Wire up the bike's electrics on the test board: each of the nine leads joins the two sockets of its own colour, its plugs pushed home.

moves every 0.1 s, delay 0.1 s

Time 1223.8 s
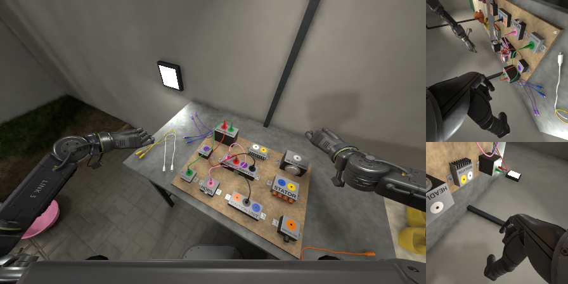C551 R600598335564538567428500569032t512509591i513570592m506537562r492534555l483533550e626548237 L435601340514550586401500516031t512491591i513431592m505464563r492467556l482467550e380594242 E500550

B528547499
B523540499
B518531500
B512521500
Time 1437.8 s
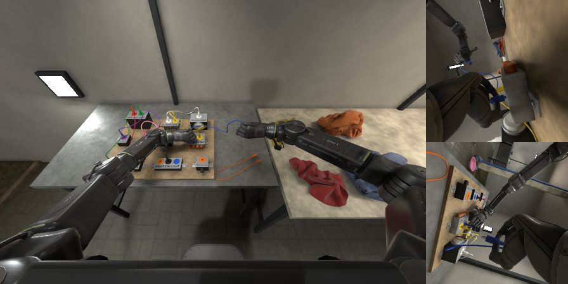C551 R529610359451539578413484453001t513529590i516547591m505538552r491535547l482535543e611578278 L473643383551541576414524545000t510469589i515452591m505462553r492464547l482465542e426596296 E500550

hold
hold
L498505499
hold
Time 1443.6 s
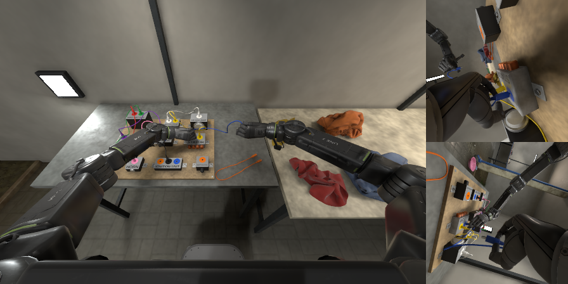C551 R529610359451539578413484453001t513529590i516547591m505538552r491535547l482535543e612578278 L473640382542547577412499548006t514474590i515446592m505464560r492466554l482467549e416591294 E500550

Lm500500502l500500501
Lm500500499
Li500501500
hold
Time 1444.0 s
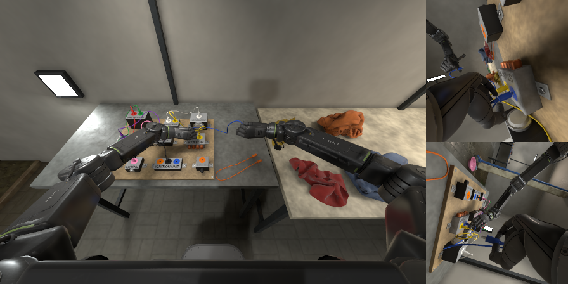C551 R529610359451540578413484453001t513529590i516547591m505538552r491535547l482535543e612577277 L473639381543546578412500548008t515475590i515446592m505463564r492466556l482467550e415591293 E500550

Lm500500499
L500499498t499496500i500504500
L498498497t500496500i501505500
L497498495i501505500
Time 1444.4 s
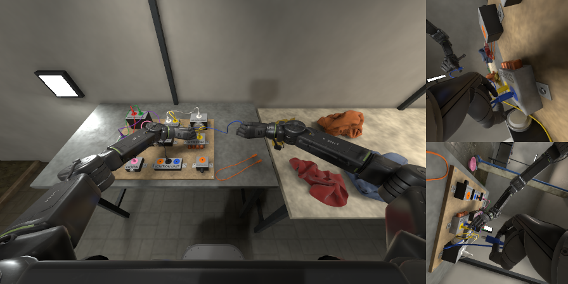C551 R529610359451540578413484453001t513529590i516547591m505538552r491535547l482535543e612577277 L473639381543546578412500548003t514472590i515449592m505463562r492466556l482467550e415591293 E500550

Lt500498500i500505500
L499499497t500498500i500505500
Lt500498500i501505500
Lt500500499i500502498
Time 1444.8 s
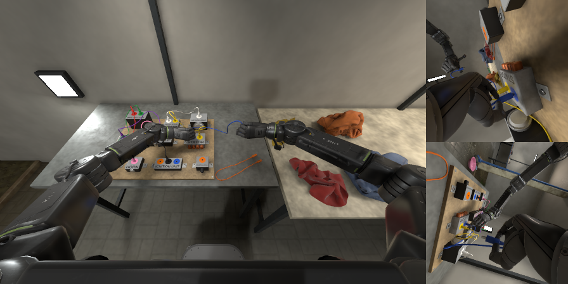C551 R529610359451540578413484453001t513529590i516547591m505538552r491535547l482535543e612577277 L472639381543546578412500548000t514471591i515453593m505463562r492466556l482467550e414591293 E500550

L501500500t501497497i501504496m500500498r500500498l500500498
L501500500t501496497i501505496m500500497
L502499501t501494497r500500497l501500498
Lm500500497l501499498
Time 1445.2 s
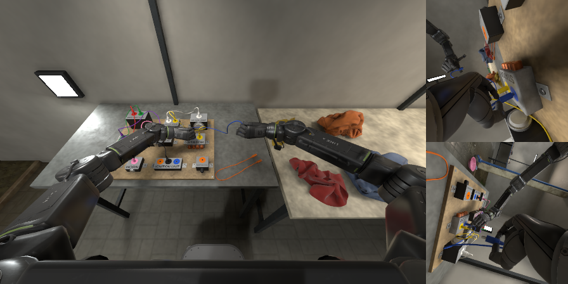C551 R529610359451540578413484453001t513529590i516547591m505538552r491535547l482535543e612577277 L473639381543546578412500548001t515472590i516453592m505463560r492466554l482467548e414591293 E500550

Lm500500497r500500498
Lr500500498l500500498
Lm500500497r500500498l500500498
hold
Lt501494498m500500498r500500498l500500498
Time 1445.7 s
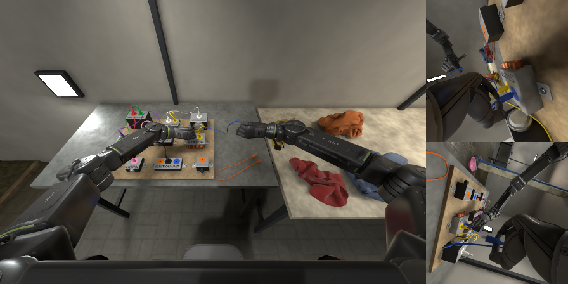C551 R529610359451540578413484453001t513529590i516547591m505538552r491535547l482535543e612577277 L473639381543546578412500548001t515472590i516453592m506463555r492466551l482467545e415591293 E500550

Lt501493497i501506497m500500498r500500498
L501500499t502488495i502511494m500499499r500499498l500499499
Lt502483491i503516490
L501501498t503483490i504516489m500499499l500499499
Lt503482489i504517488r500499499l500499499
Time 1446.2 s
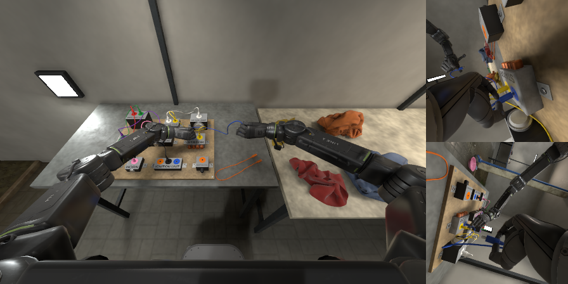C551 R529610359451540578413484453001t513529590i516547591m505538552r491535547l482535543e612577277 L473639381543546578412500548001t514472591i515453592m506462554r492466549l482466544e415591293 E500550

L500503498
L500505499
L499508499
L498510499r499499499
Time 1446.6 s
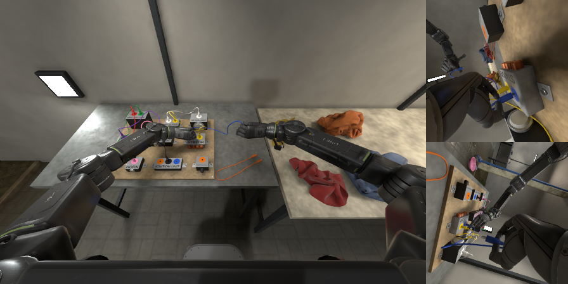C551 R529610359451539578413484453001t513529590i516547591m505538552r491535547l482535543e611578278 L474639382543546578412500548001t513471591i515453593m506462553r492465548l482465543e415591294 E500550

L497511499
L497511499
L498509499
L498507499
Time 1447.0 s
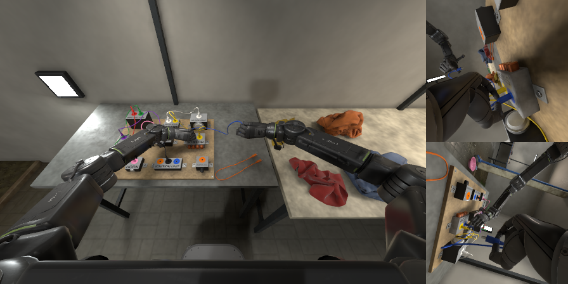C551 R529610359451539578413484453001t513529590i516547591m505538552r491535547l482535543e611578278 L473641382543546578413500548001t512471590i515453593m506462553r491464547l482465543e417592294 E500550

hold
hold
hold
L499502499t507484491i504516489
L500499499t506487493i503514491
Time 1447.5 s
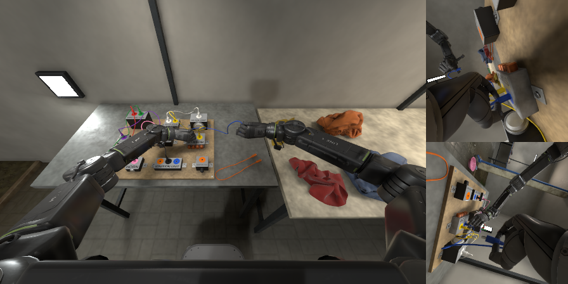C551 R529610359451539578413484453001t513529590i516547591m505538552r491535547l482535543e611578278 L473642382543546578412500548001t511471590i515453593m506462553r491464547l482465543e417592294 E500550

L501498499t506489495i502512493
L500496499t506490495i502510493
L500495499t505491496i501509494
L500495499t504492496
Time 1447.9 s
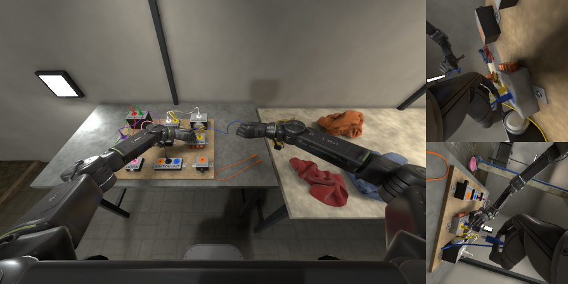C551 R529610359451540578413484453001t513529590i516547591m505538552r491535547l482535543e611577277 L473641381543546578412500548002t514472591i519453593m506462553r491464547l482465543e416592293 E500550

hold
L499497498i501506497
Lt500495498i501504498
Lt499497499i501503499m500501501r500500501l500500501
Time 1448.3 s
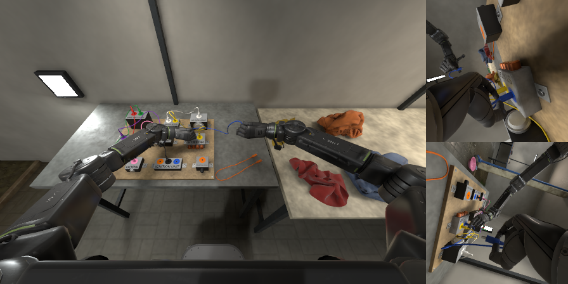C551 R529610358451540578413484453001t513529590i516547591m505538552r491535547l482535543e612577277 L473640381543546578412500548001t517472591i515454592m506462553r491464547l482465543e415591293 E500550

Lt499496498m500501502r500501502l500501502
Lm500501503r500501503
hold
R498499498 Lt500497498i500503498r500500501
R492498497 L500499498t500499499i500501499m500500499r500500499
R483497496500501500500 L500498498t500501500i500499500l500500499
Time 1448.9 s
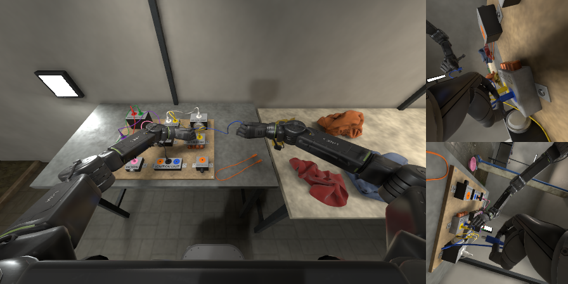C551 R529610358451540578413484453001t513529590i516547591m505538552r491535547l482535543e611577277 L473640381543546578412500548000t516472591i516454593m506463556r491465550l481466545e415591293 E500550

R471500493 L497493494t500502500i500498500
R460505491 L493486488t500502500i500497500
R449510489500501500500 L488476482500498500500t500505500i500493500m500500502r500500501l500500501
R442514488500502500500 L484467477499496500500t499509500i499489499m500500504
